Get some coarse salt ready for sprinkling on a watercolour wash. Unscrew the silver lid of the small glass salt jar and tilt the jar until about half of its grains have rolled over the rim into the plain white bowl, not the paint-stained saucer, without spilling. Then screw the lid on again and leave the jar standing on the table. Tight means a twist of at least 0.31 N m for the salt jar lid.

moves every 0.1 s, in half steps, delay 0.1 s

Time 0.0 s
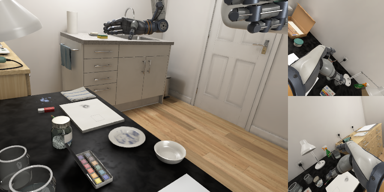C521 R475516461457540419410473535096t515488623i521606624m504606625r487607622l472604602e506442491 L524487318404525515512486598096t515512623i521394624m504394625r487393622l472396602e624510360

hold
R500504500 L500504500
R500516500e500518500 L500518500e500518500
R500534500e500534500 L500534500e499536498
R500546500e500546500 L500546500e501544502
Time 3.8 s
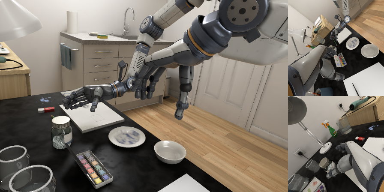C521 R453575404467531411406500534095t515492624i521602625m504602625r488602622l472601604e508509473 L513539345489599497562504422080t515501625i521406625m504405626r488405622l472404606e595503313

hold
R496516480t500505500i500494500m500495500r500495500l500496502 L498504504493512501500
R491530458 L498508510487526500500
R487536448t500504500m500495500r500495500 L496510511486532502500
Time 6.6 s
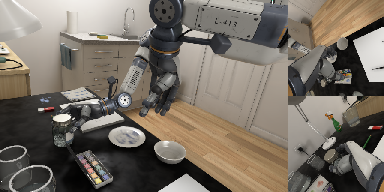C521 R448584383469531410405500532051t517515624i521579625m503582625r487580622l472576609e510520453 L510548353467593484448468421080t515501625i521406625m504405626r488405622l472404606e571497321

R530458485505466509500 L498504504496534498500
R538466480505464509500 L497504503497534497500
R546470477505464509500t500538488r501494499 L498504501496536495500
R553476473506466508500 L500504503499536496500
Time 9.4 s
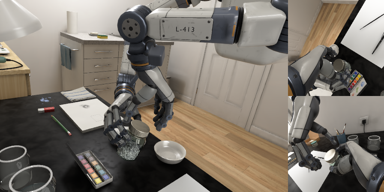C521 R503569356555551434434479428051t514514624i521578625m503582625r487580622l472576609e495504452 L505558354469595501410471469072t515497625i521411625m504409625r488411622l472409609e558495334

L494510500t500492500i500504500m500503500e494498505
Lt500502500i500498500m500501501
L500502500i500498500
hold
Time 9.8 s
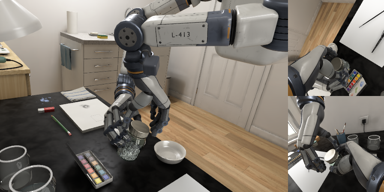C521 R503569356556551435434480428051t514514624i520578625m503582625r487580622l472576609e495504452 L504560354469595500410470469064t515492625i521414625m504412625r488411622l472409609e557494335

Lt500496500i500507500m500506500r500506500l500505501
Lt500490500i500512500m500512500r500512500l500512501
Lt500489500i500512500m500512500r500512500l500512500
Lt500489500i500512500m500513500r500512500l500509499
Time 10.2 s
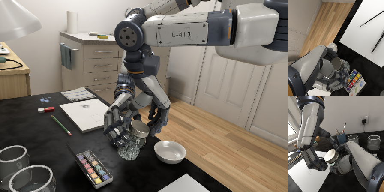C521 R503569356556551434434480428051t514514624i520578625m503582625r487580622l472576609e495504452 L504560354468595500410470469053t515489625i521421625m504420626r488419622l472418610e557494335

Lt499490500i500505500m500500499r500505500l500508499
Lt500500499i500501500m500501499r500505500l500504500
Lt500495499i500501499m500501499
Lt500492498i500505499m500505499
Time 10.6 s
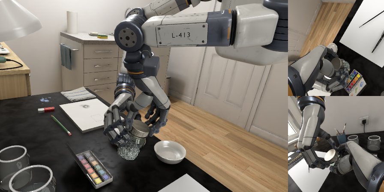C521 R503569356556551434434479428051t514514624i520578625m503582625r487580622l472576609e494504452 L504560354469595500410470469045t515484625i521425626m504423625r488428622l472427609e557495335

Lt500491499i500506499
Lt500490499i500508499m500506499r500503500l500503500
Lt500490499m500507499
hold
R500500500 Lm500506499
Lt501485498i499509499m500506499
Lt502473494i499515497m500509498
Lt503463488i499520495m501513497
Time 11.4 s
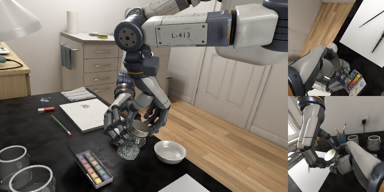C521 R503569356555551434434479428051t514514624i521578625m503582625r487580622l472576609e494504452 L504561354469595501410470469043t516483624i521426625m504424626r488431622l472430609e557495335

Lt503463488i499521494m501513496r500505499
L500500500500498500500t502470492i499519496m501513497l500502500
R500500500498502501500 L500500500503492500500t501474493i499517496r500504499
R501500502498506501500 L501500502506484500500t501471492i500518496r501504499
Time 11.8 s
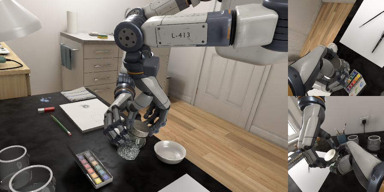C521 R503569356555551434434479428051t514514624i521578625m503582625r487580622l472576609e494504452 L504561354469595500410471468041t516482624i521426626m504424626r487432622l472431609e557495335

R501500502497508500500 L501500502506478500500t502467490i500520495m500513496r501505499
R501500502497508500500 L501500502507476499500t505463488i499521494m500515496
R503500500497508500500 L500500500508476501500t507461487r500507498
R503500500497508500500t504538489m502486497r501494499 L501500502508476501500t509461487
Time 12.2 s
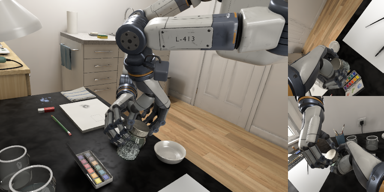C521 R503569356552550431430478432051t512515624i521578625m503582625r487581622l472576609e496506454 L504561354469595500416473454041t510482624i522428625m504424626r488430622l472431609e559496333

R502500499496510501500 L500498503508474501500t512461487
R500500500496512501500 L500498503510470499500
R501502502496512501500t506537490 L501500502510470499500t515461487
R501502502496512501500 L501500502511470501500
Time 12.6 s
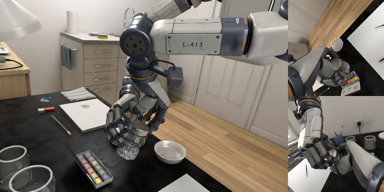C521 R503568356548549427427477436050t512516624i521578625m505583626r488582622l472576609e498508456 L505561355469595500426475438041t508482624i522429625m505423626r487429622l472431609e562498331

R502500499494512500500 L500498500511468501500t517461487m499517495
R502500499494512500500 L500498500513466500500
R501500502 L502500499507478499500
Lt501462487i499524494m501514496
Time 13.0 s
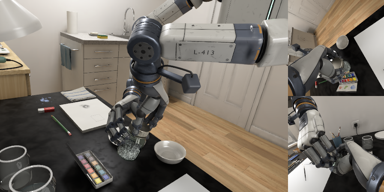C521 R503569356543547423422476442050t515515624i521578625m505582625r488581621l472576609e501511458 L505560355469595501441481421040t523481624i521426625m503426626r487435621l472431609e566500328

hold
Lt497463488i499525493r501501500
hold
R498500501500502500500 L502502496500500500500t496463488
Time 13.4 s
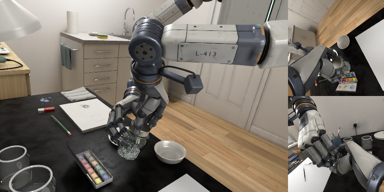C521 R503569356542547422422475443050t516515624i521578625m505582625r488581621l472576609e502511458 L505560355469595500442481420040t522481624i521426626m503426626r488435621l472431609e566501328

R500500503497506500500 L502502499506482500500
R503500503494514500500 L502502499513456500500
R504498502492522499500 L503502500521432500500t498463487i499524493e555524472
R505498503490526501500 L503502500527416501500m501515495r501504499
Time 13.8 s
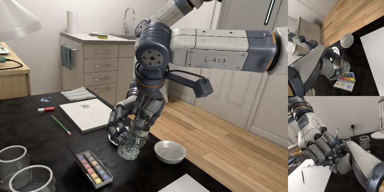C521 R503569356534544417416474452049t516515624i521578625m505582625r488581621l472576609e506515460 L505560355469595500468490406041t519481625i521426626m503425626r487434622l472431609e573504324

R505498503488530502500 L501502502530408501500
R505500503488530502500e537530500 L500502500531406500500
R506500500489530499500 L500502500531406500500t498463487
R506498500489530499500 L499502498530406501500
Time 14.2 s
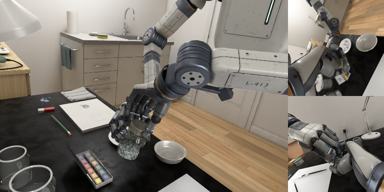C521 R503569356517539409409471470049t516515624i521578625m505582625r488581621l472576609e512519461 L505560356469595500528509404041t518481624i520426626m504425626r488433622l472431609e586510321

R505498503488530502500 L498500501530408501500e571540518
R505498503488530502500 L498500501528410499500e564556545
R504498502487530500500 L497502503528412499500
R503498500487530500500 L497500503527412501500
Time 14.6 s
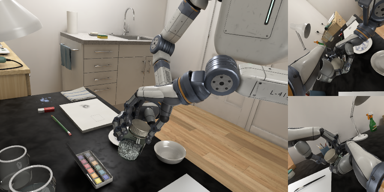C521 R503569357496532405405470493049t516515624i521578625m505582625r488580621l472576609e521525459 L504560357469595501580526446041t517482624i520427625m504425626r488433622l472431609e601519325

R504498502488530502500 L497500503528410499500e532570633
R506498500490530501500 L499502498530406498500e517558640
R504498499489530499500 L500504497530404498500e499534613
R503498497487530500500 L499502498529406497500e482516578
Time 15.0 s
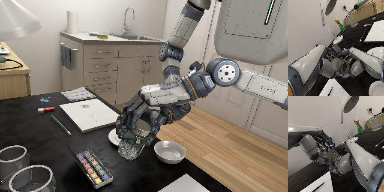C521 R503569357473524407407471520049t515515624i521577625m505581625r488580621l472576609e532532452 L504559356468595501592531524041t516482624i520427625m504425626r488433622l472431609e608534355

R502498499488530502500 L497502500530406498500e464506554
R503498500488530502500 L499502498530406498500e448500534
R503498500490528501500 L499502498527414498500e439494518
R502498499490524501500 L499502498520436499500t499462487i500522494e448492510
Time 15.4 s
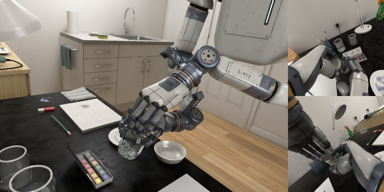C521 R503569357452517414414472542049t514514624i521576625m505581625r488580621l472576609e541535443 L503559356468595500555518582041t516482624i520427625m504425626r488433622l472431609e599534363

R503498497493518501500 L500502500509468498500
L500502500503492497500
hold
hold
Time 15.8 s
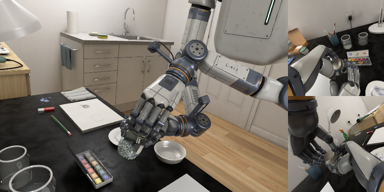C521 R503569357445515418418473550049t514514624i521576625m505581625r488580621l472576609e544535438 L503559355468595500542514590041t515482624i522428625m504425626r488433622l472431609e595534364

hold
hold
hold
L503498503
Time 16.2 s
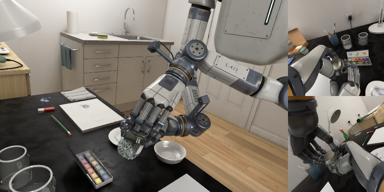C521 R503569357445515418418473550049t514514624i521576625m505581625r488580621l472576609e544535438 L503559355468595500542514590041t515482624i522428625m504425626r488433622l472431609e595534364

L504490502
Rt505539489m500487498 L508480501
L508472501
L508474501500500500500
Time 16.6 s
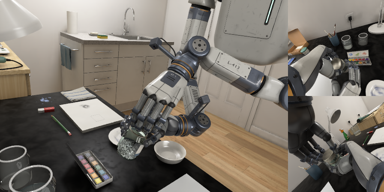C521 R503569357445515418418473550049t515514624i521576625m504581625r488580621l472576609e543535438 L505556356469595500543514589041t515482624i522428625m504425626r488433622l472431609e595534364

L506480500
L503490500
hold
Lt502462488
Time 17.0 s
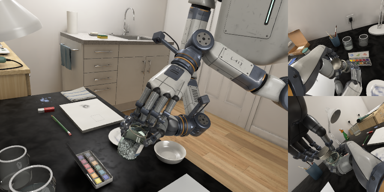C521 R503569357445515418418473550049t516514624i521576625m504581625r488579621l472576609e543535438 L506553356469595500543514589041t514483624i522428625m504425626r488433622l472431609e595534364

Rt502539488
L500498500
R502498506507498502500 L510496497497504500500
R505498509516496507500 L522494492496510498500
R510498512525494510500 L532494488493514498500
R513498515529492512500 L537494485493516498500e543502464
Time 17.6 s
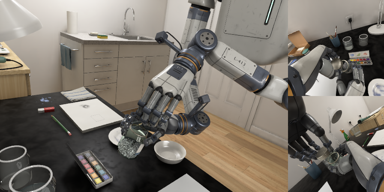C521 R503569358446518418417469547049t516514624i521576625m504581626r488579621l472576609e543535441 L508552355469595500546515588041t514483624i522428625m504425626r488433622l472431609e598534363

R513498518530492514500 L538494483493518498500t503461488i498521494
R513500518531492515500e488494532 L538496483493518498500
R513500515531492515500e486494530 L538498483492518499500
R513500515530492514500 L538500483492518499500
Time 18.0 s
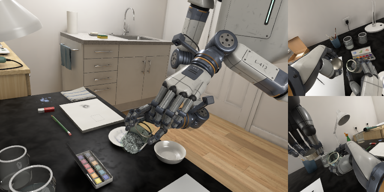C521 R506569362449532420419452533049t516514624i521576625m504581626r488579621l472576609e541534448 L516551351470595498557519580041t515483624i521428625m504425626r488433622l472431609e607534355

R513500515530492514500t501539488 L538500483492518497500
R513500518531492515500 L535502483492518497500
R511502517531492515500 L534504484493516498500
R513504515532492512500 L534504484492516499500
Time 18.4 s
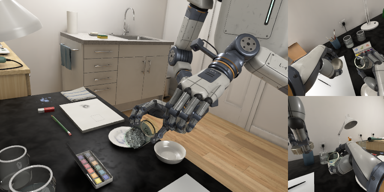C521 R509570366450547427424436512049t515514624i521576625m504581626r488580621l472576609e540532456 L525551347471596496569524569041t515483625i521428625m504425626r488433622l472431609e620531346

R513504515532492512500 L534504484492518499500
R513504515530492514500 L531506484493518498500
R513504515531492515500 L530508485493518498500
R514504514531492515500e491492518 L528508487492518497500
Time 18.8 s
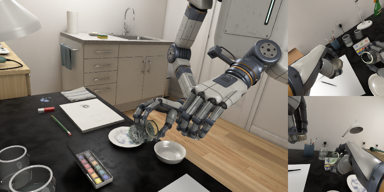C521 R512571369449557435429430494049t515514624i521576625m504581626r488580621l472576609e539531460 L531552344471596494576527559041t515483625i521428625m504425626r488433622l472431609e628526340

R514506517530492514500 L527508488490518498500
R513506515530492514500 L527510488492518499500
R513508515533492514500 L525510489493518498500
R514508514533492514500 L522510489493518498500
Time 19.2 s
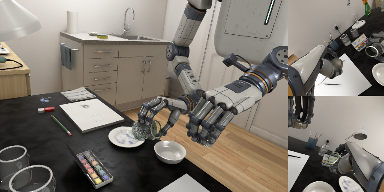C521 R514572373447565447438427473049t515514624i521576625m504581626r488580621l472576609e538530464 L537554341472596491584529546041t515483625i521428625m504425626r488433622l472431609e636519334

R513508515530492514500 L521512490492518499500
R513508515530492514500 L521512490492516499500
R514510514533492514500 L516510491493516498500
R514512514533492514500 L513510491492518497500
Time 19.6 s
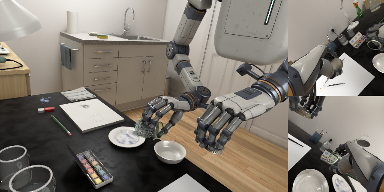C521 R518575377442572461449431449049t515514624i521576625m504581626r488580621l472576609e539528468 L542556339471595489590531532041t515483625i521428625m504425626r488433622l472431609e643511328

R513512515531492515500 L513512494490518498500
R514512514531492515500 L512512495492518499500
R514512514532492512500t500539489m501487497e501500502 L507512496492518499500
R514512514530492511500 L505510496493518498500
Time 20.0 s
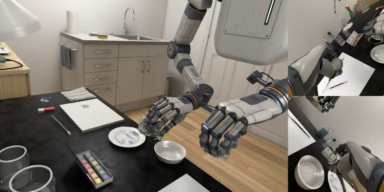C521 R520577380437573473458439433049t516514624i521576625m504581626r488580621l472576609e540528469 L544558338471595487593531519041t515483625i521428625m504425626r488433622l472431609e644507326

R510510512525494510500 L504508499493514498500
R508508509518496509500 L503506500496510498500
R504504505510498505500
hold
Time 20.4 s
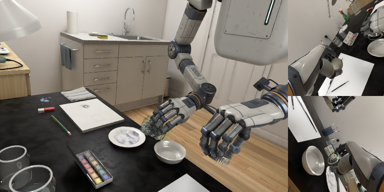C521 R522580383433572484466451420049t515514624i521576625m504581626r488580621l472576609e541528469 L545560337471595485595530507041t515483625i521428625m504425626r488433622l472431609e644504323

hold
Rt504542487i499477495m500484497l500498500
Rl500496500
hold
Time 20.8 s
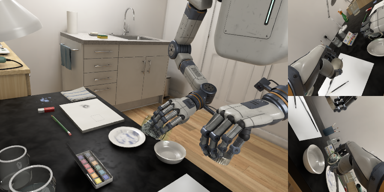C521 R522580383432572485466451420049t515514624i521576625m504581626r488580621l472575609e541528469 L545560337471595486595530507041t515483625i521428625m504425626r488433622l472431609e644504323

hold
hold
hold
hold
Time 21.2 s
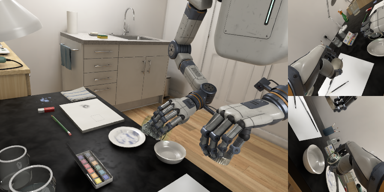C521 R522580383433572485466451420049t516514624i521576625m503580626r488579621l472572609e541528469 L545560337471595486595530507041t515483625i521428625m504425626r488433622l472431609e644504323

hold
R500502497508500512500
R499504496512500524500
R503502495513502528500
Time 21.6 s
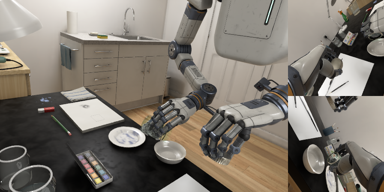C521 R522580383429569487469452418049t516514624i521576625m503580626r488579621l472572609e542529467 L545560337471595486595530507041t515483625i521428625m504425626r488433622l472431609e644504323

R509498495515502527500
R509498495515500524500
R509498495513500521500
R507498496510500518500
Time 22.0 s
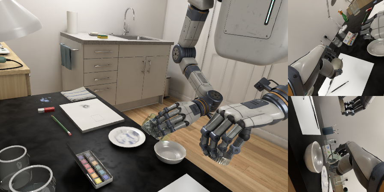C521 R523580383418557494476455414049t517514624i521576625m503580626r488579621l472572609e546531464 L545560337471595486595530507041t515483625i521428625m504425626r488433622l472431609e644504323

R506498498507500515500
R502500499506500510500
R503500497504500507500
hold
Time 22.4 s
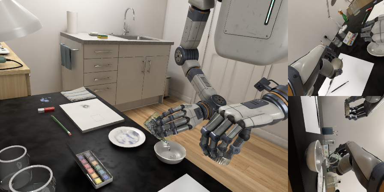C521 R524579382412548497481458411049t517514624i521576625m503580626r488579621l472572609e548532461 L545560337471595486595530507041t515483625i521428625m504425626r488433622l472431609e644504323

hold
hold
hold
hold
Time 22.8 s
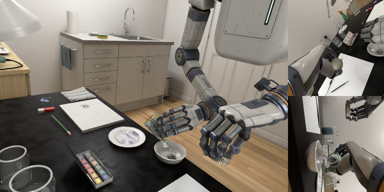C521 R524579382411546497481458411049t517514624i521576625m503580626r488579621l472572609e548532460 L545560337471595486595530507041t515483625i521428625m504425626r488433622l472431609e644504323

hold
hold
hold
hold
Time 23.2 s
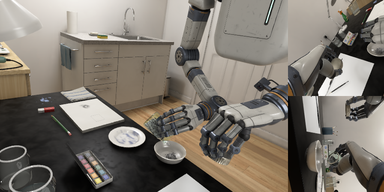C521 R524579382411546497481458411049t517514624i521576625m503580626r488579621l472572609e548532460 L545560337471595486595530507041t515483625i521428625m504425626r488433622l472431609e644504323

hold
hold
hold
hold
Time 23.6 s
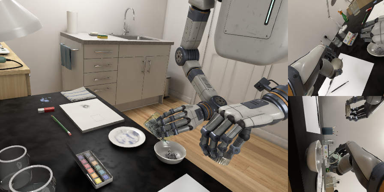C521 R524579382411546497481458411049t517514624i521576625m503580626r488579621l472572609e548532460 L545560337471595486595530507041t515483625i521428625m504425626r488433622l472431609e644504323

hold
hold
hold
hold
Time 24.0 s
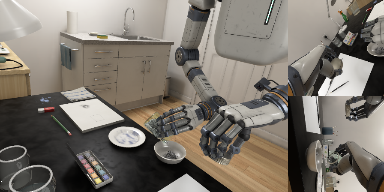C521 R524579382411546497481458411049t517514624i521576625m503580626r488579621l472572609e548532460 L545560337471595486595530507041t515483625i521428625m504425626r488433622l472431609e644504323

hold
hold
hold
hold
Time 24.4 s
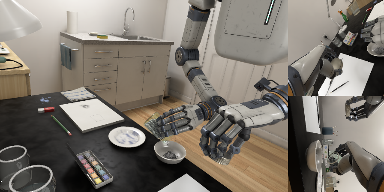C521 R524579382411546497481458411049t517514624i521576625m503580626r488579621l472572609e548532460 L545560337471595486595530507041t515483625i521428625m504425626r488433622l472431609e644504323

hold
hold
hold
hold
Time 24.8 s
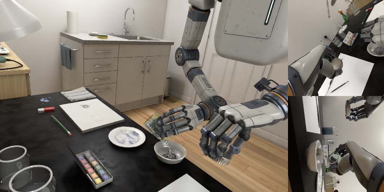C521 R524579382411546497481458411049t517514624i521576625m503580626r488579621l472572609e548532460 L545560337471595486595530507041t515483625i521428625m504425626r488433622l472431609e644504323

hold
hold
hold
hold
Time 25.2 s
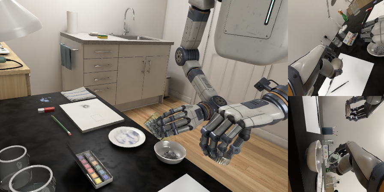C521 R524579382411546497481458411049t517514624i521576625m503580626r488579621l472572609e548532460 L545560337471595486595530507041t515483625i521428625m504425626r488433622l472431609e644504323

hold
hold
hold
hold
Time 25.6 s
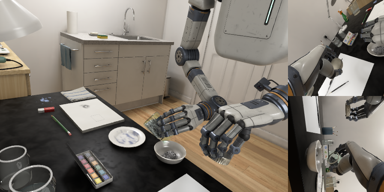C521 R524579382411546497481458411049t517514624i521576625m503580626r488579621l472572609e548532460 L545560337471595486595530507041t515483625i521428625m504425626r488433622l472431609e644504323

hold
hold
hold
R502500499505500509500
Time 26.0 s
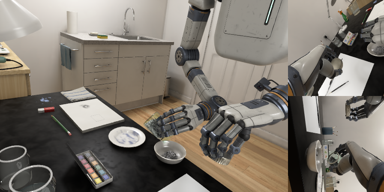C521 R524579382411546497481458411049t517514624i521576625m503580626r488579621l472572609e548532460 L545560337471595486595530507041t515483625i521428625m504425626r488433622l472431609e644504323

R506500498509500516500
R509500495511500519500
R508500494510500518500e503504479
R503498497506500510500
